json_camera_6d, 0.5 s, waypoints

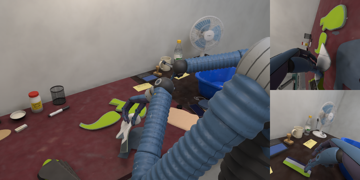R 254 -81 1618, -25 53 81, 64 -54 55, 24, tips 16 13 145, 15 68 143, 6 35 79, -9 32 70. L -17 148 1154, -38 92 10, 72 37 -59, 21, tips 15 -27 144, 23 -77 142, 6 -48 143, -10 -56 138. Camera 1550, -2 -87 -49
{"right": {"position": [0.254, -0.081, 1.618], "rotation": [-0.724, -0.660, 0.202, 0.642, -0.537, 0.547], "gripper": 0.024, "thumb": [0.016, 0.013, 0.145], "index": [0.015, 0.068, 0.143], "middle": [0.006, 0.035, 0.079], "ring": [-0.009, 0.032, 0.070]}, "left": {"position": [-0.017, 0.148, 1.154], "rotation": [0.581, 0.149, 0.800, 0.719, 0.365, -0.591], "gripper": 0.021, "thumb": [0.015, -0.027, 0.144], "index": [0.023, -0.077, 0.142], "middle": [0.006, -0.048, 0.143], "ring": [-0.010, -0.056, 0.138]}}

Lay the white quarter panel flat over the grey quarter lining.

{"right": {"position": [0.254, -0.081, 1.618], "rotation": [-0.724, -0.659, 0.201, 0.642, -0.538, 0.547], "gripper": 0.023, "thumb": [0.015, 0.014, 0.145], "index": [0.015, 0.069, 0.142], "middle": [0.006, 0.034, 0.080], "ring": [-0.009, 0.032, 0.071]}, "left": {"position": [0.044, 0.208, 1.188], "rotation": [0.581, 0.151, 0.800, 0.721, 0.360, -0.592], "gripper": 0.017, "thumb": [0.015, -0.030, 0.145], "index": [0.023, -0.077, 0.142], "middle": [0.006, -0.046, 0.142], "ring": [-0.010, -0.058, 0.138]}}
